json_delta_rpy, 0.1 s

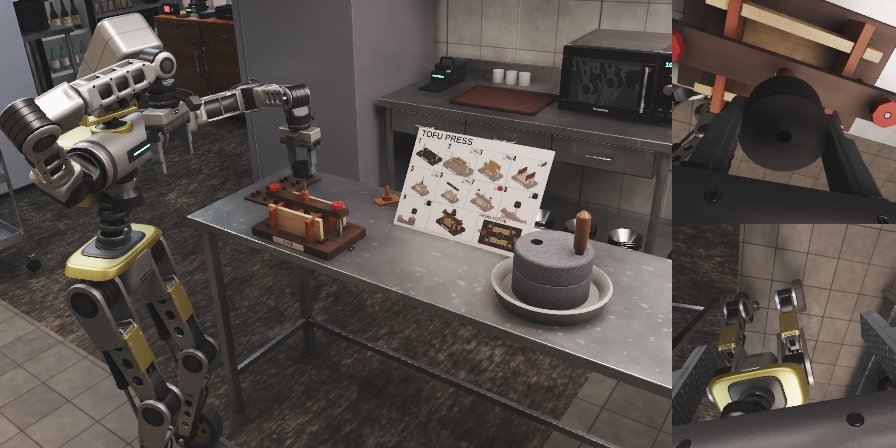R 303 -157 1260, 0 0 -100, 0 -100 0, 110. L 435 281 1068, 0 0 -100, 95 -30 0, 54. Base. Camera 1059 -1357 1760, -28 85 -45, 96 28 -6

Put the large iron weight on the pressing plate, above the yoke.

{"left": {"position": {"x": 0.1, "y": 0.1, "z": -2.3}, "grip": 0.40}}
